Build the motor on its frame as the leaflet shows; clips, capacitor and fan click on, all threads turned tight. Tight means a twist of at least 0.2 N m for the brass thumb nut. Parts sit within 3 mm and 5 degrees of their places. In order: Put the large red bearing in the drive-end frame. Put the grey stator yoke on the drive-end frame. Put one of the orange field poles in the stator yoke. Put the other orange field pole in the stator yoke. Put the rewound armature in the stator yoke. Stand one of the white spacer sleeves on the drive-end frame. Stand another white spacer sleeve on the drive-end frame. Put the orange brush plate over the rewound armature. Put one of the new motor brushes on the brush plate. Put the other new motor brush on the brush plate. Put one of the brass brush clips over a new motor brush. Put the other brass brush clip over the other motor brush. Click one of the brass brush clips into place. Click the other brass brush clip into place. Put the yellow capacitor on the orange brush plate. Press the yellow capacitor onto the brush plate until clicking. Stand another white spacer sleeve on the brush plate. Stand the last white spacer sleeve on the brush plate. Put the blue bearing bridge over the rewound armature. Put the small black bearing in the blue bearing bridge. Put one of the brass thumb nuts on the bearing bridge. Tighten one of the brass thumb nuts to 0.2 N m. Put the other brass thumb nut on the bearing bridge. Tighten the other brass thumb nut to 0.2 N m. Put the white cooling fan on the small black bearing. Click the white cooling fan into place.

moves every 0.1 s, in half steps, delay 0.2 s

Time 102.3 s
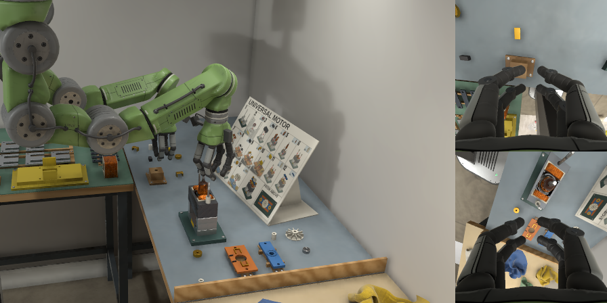C525 R502668579500600500553500585020t518482647i518518646m482518646r482482646e434626545 L459697670500600500540500408019t518517646i518483646m482483646r482517647e391638634

R494568438500406500500
R494570438500408500500
R494570438500408500500
R494568438500406500500
R494568438501406498500
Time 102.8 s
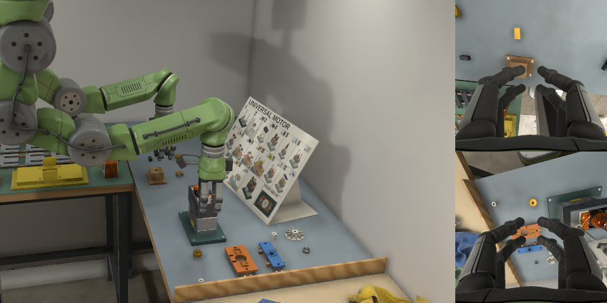C525 R501688561499600500463500593020t518482647i518518646m482518646r482482646e427631537 L459697670500600500540500408019t518517646i518483646m482483646r482517647e391639634

R494570438501406498500
R494568438498408499500
R494560444498416499500
R493552452500428497500
R496538465500446497500
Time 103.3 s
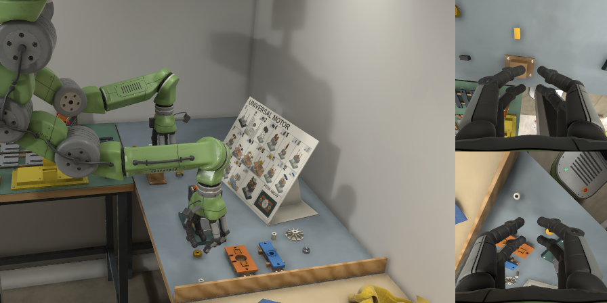C525 R500704546499600500409499542020t518482647i518518646m482518646r482482646e424635533 L459697670500600500540500408019t518517646i518483646m482483646r482517647e391639634

R496526475500464500500
R500512487500480500500
hold
hold
hold
